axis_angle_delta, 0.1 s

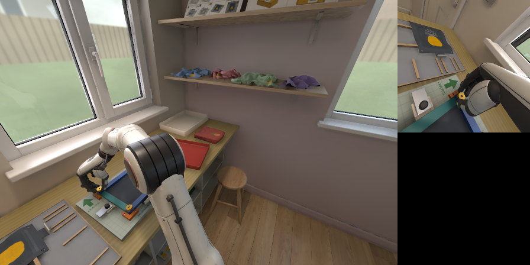R 706 97 865, 0 -1 -100, 62 78 -1, 16, tips 21 48 176, 33 86 178, 8 85 177, -14 61 80, -31 60 72. Base. Camera 8 95 1452, 64 -59 -49, -68 -73 0

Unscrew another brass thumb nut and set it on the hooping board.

position: 0.0 0.0 0.0; rotation: 0.02 0.02 1.00 20.0; gripper: 0.1; thumb: 0.0 1.5 -0.4; index: -0.1 -0.8 -0.3; middle: 0.1 -0.6 -0.3; ring: -0.1 0.0 -0.1; little: 0.1 0.0 0.0
base: 0.0 0.0 0.0
